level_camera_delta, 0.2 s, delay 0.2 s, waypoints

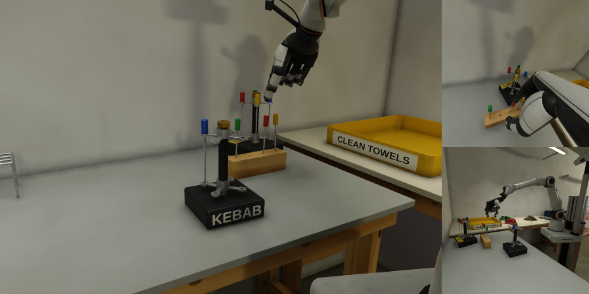R 136 156 1024, -38 93 2, 14 4 99, 25, tips 21 35 177, 22 99 178, 9 62 105, -14 57 94, -31 56 84. Camera 417, 0 30 96, 100 -1 0

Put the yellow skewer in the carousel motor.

R558524577501501499501t500500500i500499500m500500500r500500500l500500499
